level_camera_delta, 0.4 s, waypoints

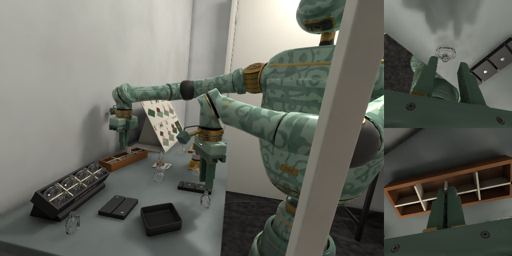R -261 275 836, -1 100 0, 46 0 89, 2. L 59 264 547, 1 100 0, -34 0 94, 30. Base. Camera 343, 2 21 98, 100 -8 0

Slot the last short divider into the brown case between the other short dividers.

R499511499500499500498 L504522497500501500494 B500500501
